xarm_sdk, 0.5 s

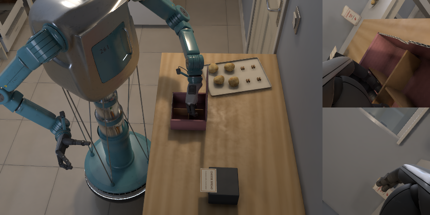R 223 -376 137, 98 12 15, 11 -99 8, 96, tips 15 -12 123, 21 106 124, 4 106 125. L 443 120 38, 18 7 -98, -35 94 0, 16, tips 15 -31 124, 22 -62 125, 5 -62 125. Base. Camera 987 -801 1309, -41 51 -76, 82 57 -5
right.set_servo_cartesian([223.1, -376.3, 136.8, 27.2, -80.5, 159.5])
right.set_gripper_position(850)
right.move_thumb(15.0, -12.0, 123.1)
right.move_index(21.2, 105.6, 124.3)
right.move_middle(4.0, 106.3, 125.3)
left.set_servo_cartesian([442.9, 120.0, 37.8, -179.8, 11.2, -159.4])
left.set_gripper_position(140)
left.move_thumb(15.4, -31.3, 124.4)
left.move_index(21.6, -62.4, 124.8)
left.move_middle(4.7, -61.9, 124.8)
base.move(0.0, 0.0, 0.0)

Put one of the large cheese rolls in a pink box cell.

left.set_servo_cartesian([421.4, 145.8, 96.0, -178.9, 9.2, -150.3])
left.set_gripper_position(143)
left.move_thumb(15.6, -31.1, 123.8)
left.move_index(21.6, -62.5, 124.8)
left.move_middle(3.9, -61.7, 124.8)
